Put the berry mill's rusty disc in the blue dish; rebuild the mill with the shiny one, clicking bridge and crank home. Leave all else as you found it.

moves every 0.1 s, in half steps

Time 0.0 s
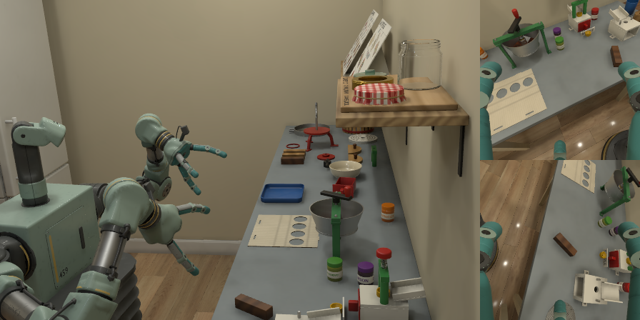C518 R456637535534568565592490463142t500418647i571541647m429541647e413646452 L460636647574554459472469409142t500582647i571459647m429459647e410664705

R496498499 L496496499
R496494499 L496494499
R496486499e500490500 L496486499e500488500
R498472499e500476500 L496474499e500476500
R498458499e500462500 L498458499e500462500
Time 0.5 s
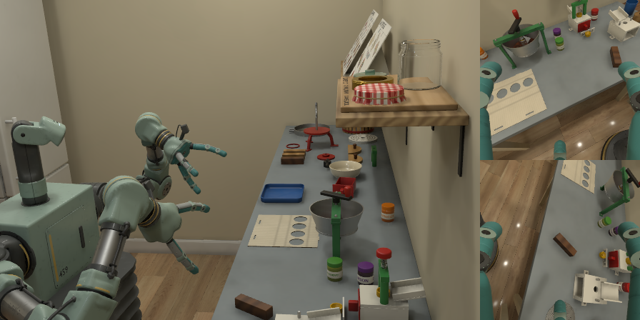C518 R456636535534568565592490463142t500418647i571541647m429541647e413644452 L460635647573554459472469409142t500582647i571459647m429459647e410662705

R496446499e502450501 L496446499e500448500
R496436499e502442501 L496434499e502436501
R496434499e502440501 L496432499e502434501
R499436497e502440501 L498434499e502436501
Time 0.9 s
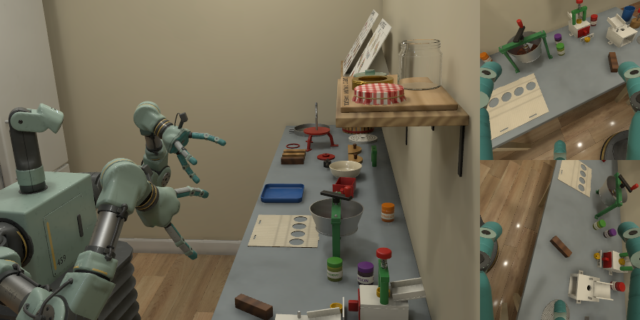C518 R456625535534568565592490463142t500418647i571541647m429541647e413635453 L460624647574554459472469409142t500582647i571459647m429459647e410652706

R499442497e500446500 L498442499e500446500
R498442499e500446500 L498442499e500444500
R496444499e500448500 L496444499e500448500
R496444499e500448500 L496442499e500446500
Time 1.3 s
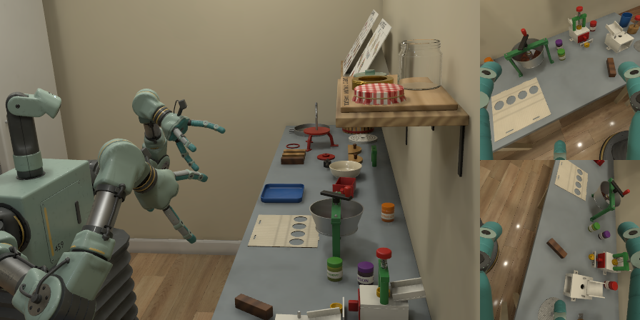C518 R457616535534568565592490463142t500418647i571541647m429541647e413625453 L461615647573554459472469409142t500582647i571459647m429459647e410643706

R496444499e500448500 L496442499e500446500
R496442499e500446500 L496442499e500446500
R496442499e500446500 L496444499e500446500
R496446499e500450500 L496448499e500450500
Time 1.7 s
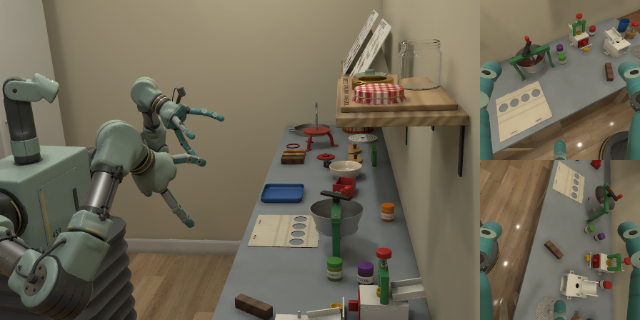C518 R456607535534568565592490463142t500418647i571541647m429541647e413616453 L460606647574554459472469409142t500582647i571459647m429459647e410634706

R496448499e500452500 L496448499e500450500
R496450499e500454500 L496448499e500452500
R496446499e500450500 L496444499e500448500
R496444499e500448500 L496444499e500446500
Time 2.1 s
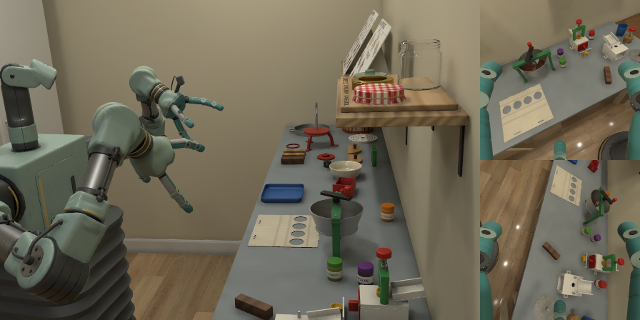C518 R456598535534568565592490463142t500418647i571541647m429541647e413608453 L460597647573554459472469409142t500582647i571459647m429459647e410625706

R496448499e500452500 L496448499e500450500
R497454497e500458500 L498454499e501456498
R499464497e498466499 L498462499e499468497
R498476499 L498474499e500480496
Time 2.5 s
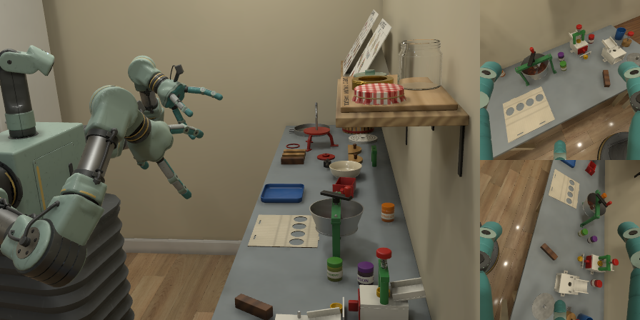C518 R456591535534568565592490463142t500418647i571541647m429541647e413600453 L460591647573554459472469409142t500582647i571459647m429459647e410618706

R498488499
R496496499
hold
hold
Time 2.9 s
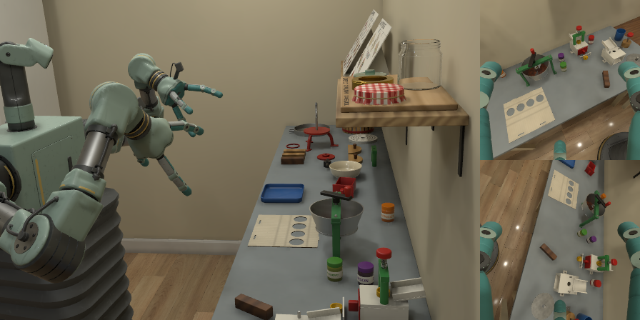C518 R457590535534568565592490463142t500418647i571541647m429541647e413598452 L461589647573554459472469409142t500582647i571459647m429459647e410617705

hold
hold
hold
B503505503
B508514507
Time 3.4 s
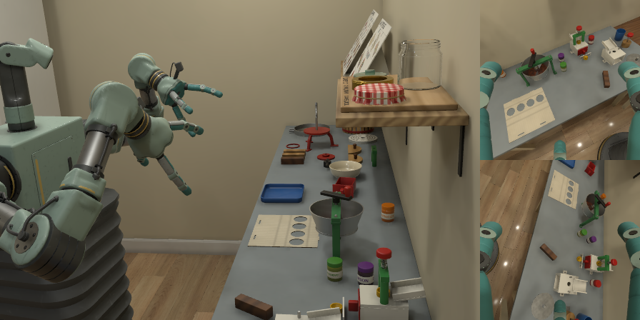C518 R457589535533568565592490463142t500418647i571541647m429541647e414598453 L460588647574554459472469409142t500582647i571459647m429459647e410617706

B515524511
B520533515
L508504512 B525541519
B528549523
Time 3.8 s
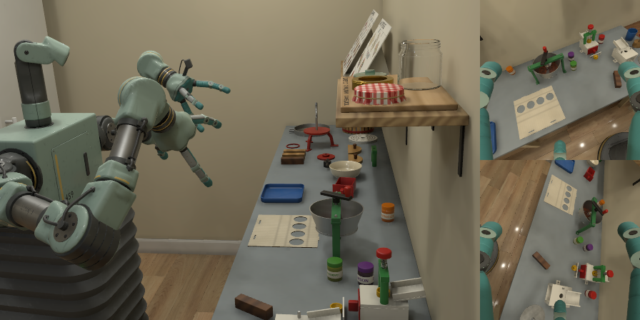C518 R466589546531568567594490466142t500418647i571541647m429541647e430598466 L466588658575554462475470408142t500582647i571459647m429459647e415617718

B532554526
B534558528
B535560529
B535562529
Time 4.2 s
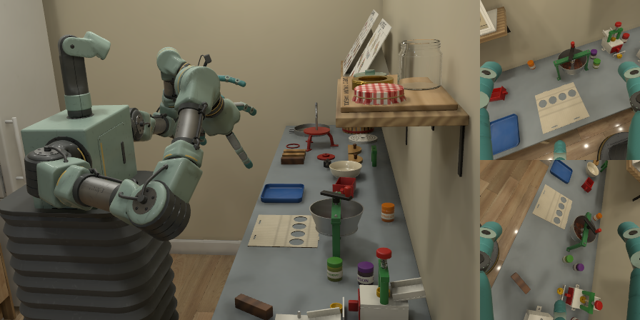C518 R487590573526568569596490473142t500418647i571541647m429541647e457598490 L479588684578554468482469406142t500582647i571459647m429459647e423617740

B535561529
B534559528
B532555526
B529550524
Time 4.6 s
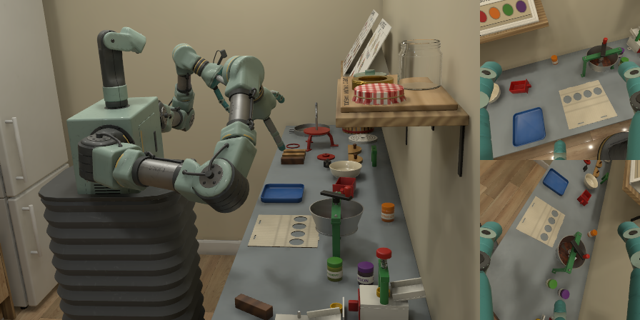C518 R508590604520568570598490481142t500418647i571541647m429541647e483598518 L490589715580554474490469405142t500582647i571459647m429459647e430617765

B526543521
B521535517
B516526512
B510516508
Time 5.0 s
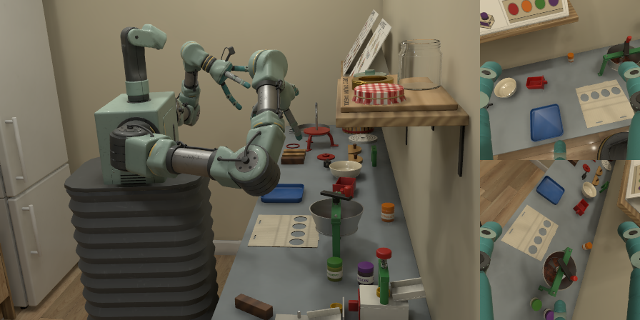C518 R521590628516568571599490487142t500418647i571541647m429541647e498598536 L497589737581554479496469405142t500582647i571459647m429459647e433616781

hold
hold
hold
B500501500 E492503
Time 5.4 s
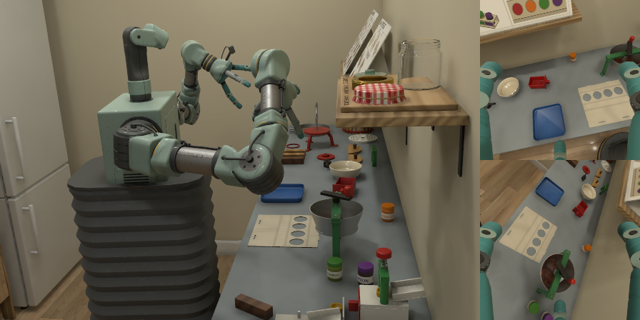C518 R521589629516568572599490488142t500418647i571541647m429541647e500598537 L496588738582554479496469405142t500582647i571459647m429459647e433616782

E468510
E435521
E403532
E384538
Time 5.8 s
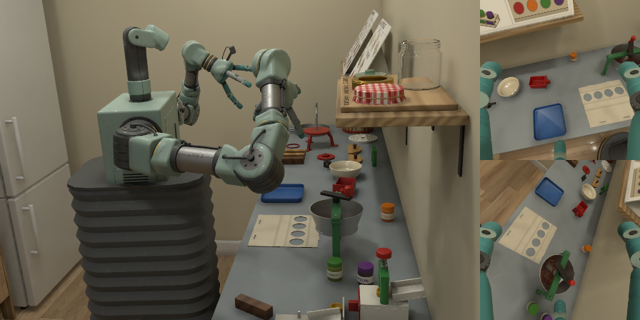C518 R522590630516568571599490488142t500418647i571541647m429541647e501598539 L497589739581554479496469405142t500582647i571459647m429459647e433617782

E384538
E404532
E438521
hold
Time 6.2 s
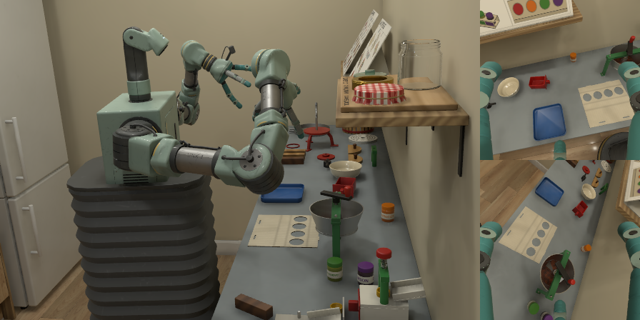C518 R521589629516568572599490487142t500418647i571541647m429541647e500598539 L497588738582554479496470405142t500582647i571459647m429459647e433616782

hold
R498498500
hold
hold
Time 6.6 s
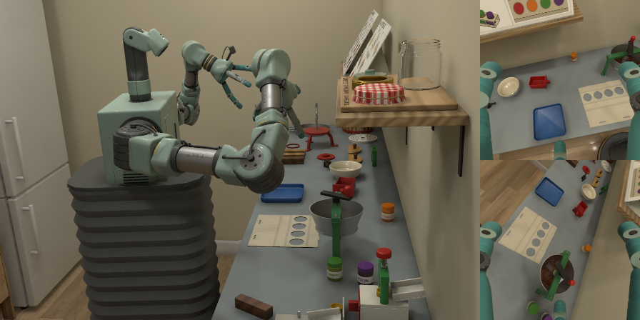C518 R522589630516568572599490488142t500418647i571541647m429541647e500598539 L497589739581554479496469405142t500582647i571459647m429459647e433617782

hold
hold
hold
Le514504497
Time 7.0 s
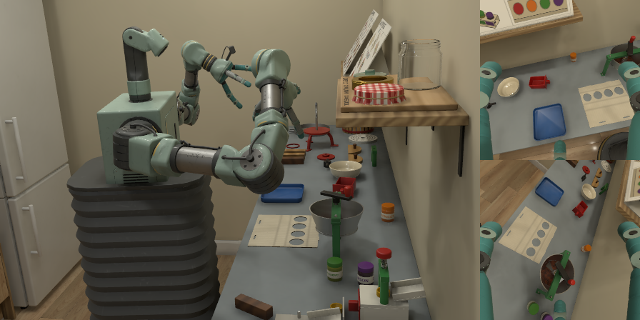C518 R521589630516568572599490488142t500418647i571541647m429541647e500598539 L497588739582554479496469405142t500582647i571459647m429459647e433617782

hold
R498498496500502500500t500507500i494497500m506497500 L500502496500502500500t500493500i494503500m506503500e524514495
R500502490498506504500t500512500i490494500m510494500 L508510490498506500500t500488500i489506500m511506500e518520493
R501508482496512508500t500511500i490494500m510494500 L521524481498512502500t500489500i490506500m510506500e522528489
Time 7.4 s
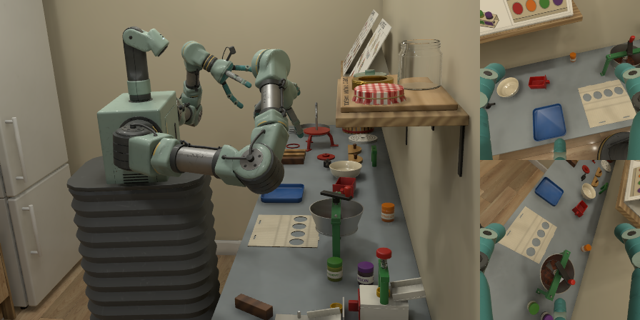C518 R522590629516568571599491487135t500425647i565538647m435538647e500598538 L497589738581554478495469405135t500576647i565462647m435462647e436618782

R505516472494520512500t500509499i491495499m509495499 L541542466496520504500t500491500i491506500m509506500
R506524462493530516500t500506500i491495500m509495500 L558558450498526508500t500494500i491506500m509506500
R510532454491538520500t500505500i490495500m510495500 L569570431500530510500t500495500i490506500m510506500
R512534449491542522500t500506500i490494500m510494500 L575570419502532512500t500495500i490505500m510505500
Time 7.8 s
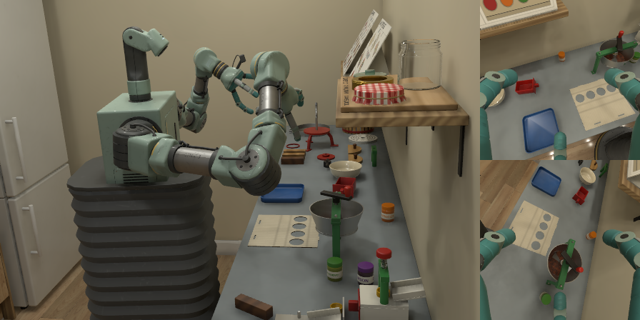C518 R523594624520573566596498472111t500434647i554531647m446531647e498598535 L506598731575557467484467407110t500566647i554469647m446469647e440624780

R512532449491542520500t500507500i490494500m510494500 L572566411506530512500t500493500i490505500m510505500
R510530452493540518500t500508500i490494500m510494500 L568560411508528512500t500492500i490505500m510505500e550476498
R508528456493538516500t500508500i490494500m510494500 L561552413512522512500t500492500i490506500m510506500e570472493
R506526458495536514500t500508500i490494500m510494500 L555546416512520512500t500492500i490506500m510506500e585476483
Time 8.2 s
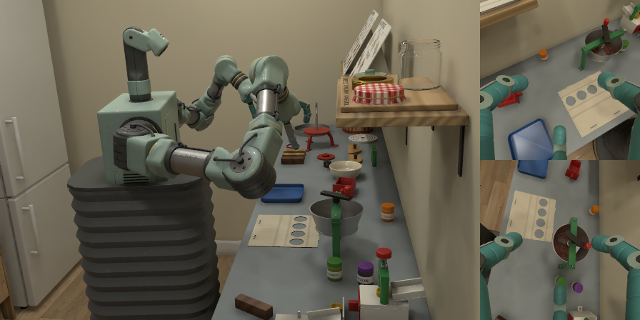C518 R526599616526578557587507451087t500443647i542524647m458524647e495598530 L518609717565564458471470409087t500557647i542475647m458475647e447621779

R508528460495536514500t500508500i491495500m509495500 L553540414514518511500t500492500i496503500m504503500e603480472
R510528458496538512500t500508500i496497500m504497500 L556540408517520513500t500491500i496502500m504502500e620488455
R510530456496542512500t500511500i497498500m503498500 L558540400521520515500t500491500i498501500m502501500e638492438
R512532451496544512500t500504500 L562540389523520519500t500496499i491505498m509505498e649490420
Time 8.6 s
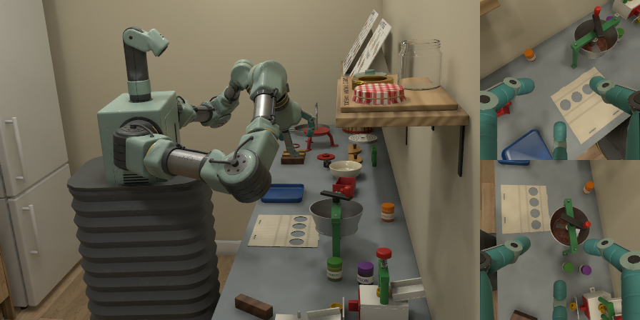C518 R528604609532582549573512433069t500454647i535520647m465520647e492598527 L527617702555572458464475410072t500547647i537479647m463479647e466618773

R510534450496546512500t500510498i484491495m516491495 L561540383527520521500t500499500i499501500m501501500e652482402
R510534448498548510500t500504500i499500500m501500500 L561538379529520521500t500496499i496503499m504503499
R510534448498548508500t500511498i489494497m511494497 L559536376529520523500t500496500i503498500m497498500
R510534450500550508500t500501501i507504502m493504502 L557534374531520523500
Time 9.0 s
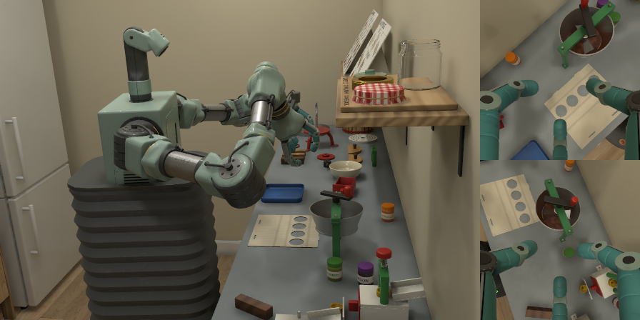C518 R530610602537584539555515417053t500461646i528516645m472516645e489599523 L536623686542583463457483411063t500543646i533481646m467481646e490614756

R510536450500550506500 L557532374531520525500
R512534451502550506500 L555532374533520525500
R512536449502548504500e483524487 L555530374533518527500
R512536451502548502500 L553528374533518527500
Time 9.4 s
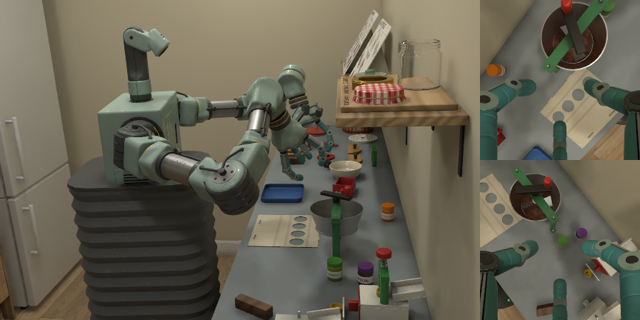C518 R533617592544586527525517405060t500462647i533519647m467519647e485602520 L547630662523595477447493415066t500541646i535479646m465479646e508605733

R510536452502550500500 L553524376533518529500
R510534452504550498500 L549522382531516527500
R510534454506550496500 L542518396527514523500
R512534451506548496500 L531512421521510517500
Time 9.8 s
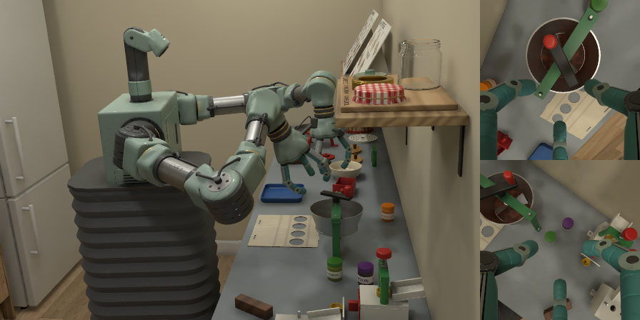C518 R536623583551585515497519402060t500462647i533519647m467519647e482605517 L555635642506600494440499420066t500541646i535479646m465479646e516594704

R512534453506548494500e477506483 L520506449512506512500
R512534455506548494500e475496479 L509502476506504506500
R512534455508548492500e471494475
R510534456510548490500e471498477
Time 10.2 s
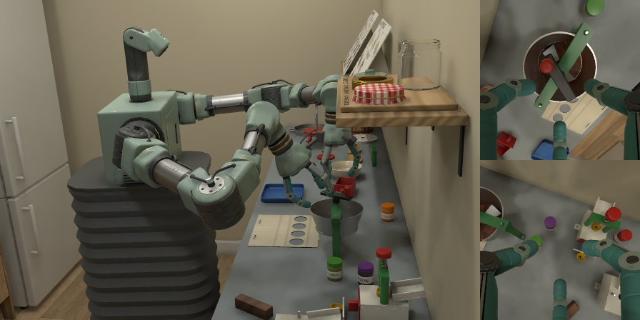C518 R538630575556583504471524407060t500462647i533519647m467519647e478605514 L558636635500600500437500422066t500541646i535479646m465479646e517590692

R510534456510546488500e475504483
R510534456510544488500e479506487
R510530460510540488500e481502487
R507524468508532490500e486492489
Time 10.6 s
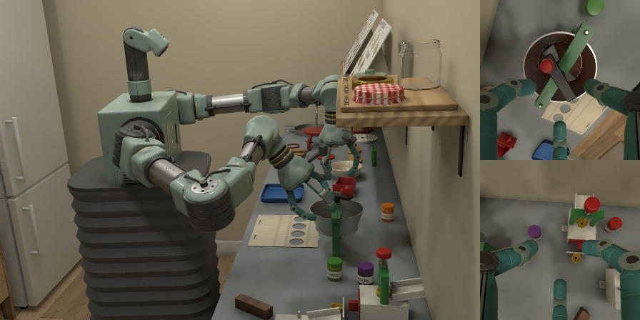C518 R540636567561579493450531419060t500462647i533519647m467519647e473606510 L558636635500600500437500422066t500541646i535479646m465479646e517590692

R505514480506522492500e490488490
hold
R498500498
hold
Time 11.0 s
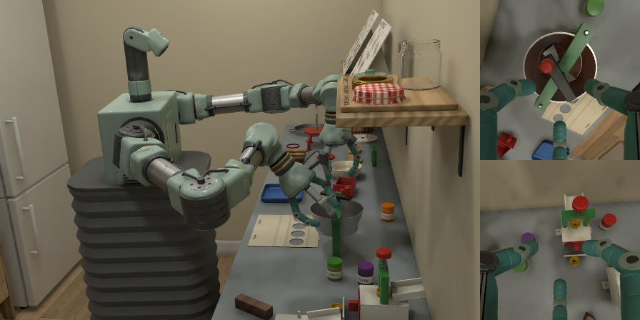C518 R541638564563577489444535425060t500462647i533519647m467519647e472604509 L558636635500600500437500422066t500541646i535479646m465479646e517590692

hold
hold
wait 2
R498494504 L496496504
R498494506
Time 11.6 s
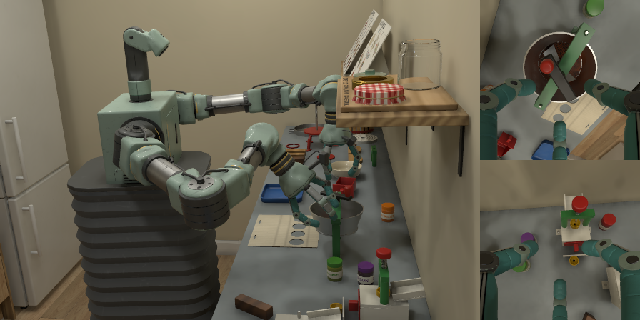C518 R541638563563577489444535425060t500462647i533519647m467519647e472604509 L558636636500600500437500422066t500541646i535479646m465479646e517590692

hold
L496496504
hold
R496496502
hold
L496500502t500497500i498502500m502502500
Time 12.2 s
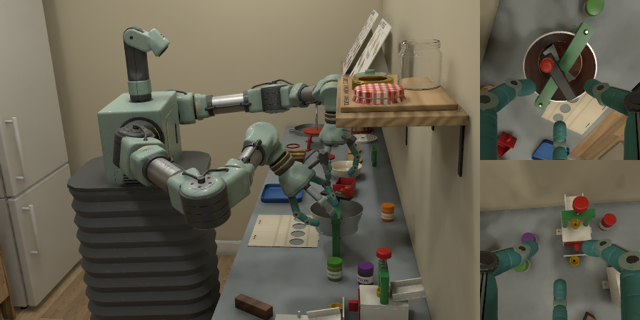C518 R541637564563577489444535425060t500462647i533519647m467519647e472604509 L558636636500600500437500422066t500541646i535479646m465479646e517590692

L498510504t500493499i492505499m508505499
L498524508t500497500i498501500m502501500
L500542510t500492498i490506498m510506498
L502558512t500502501i502499501m498499501
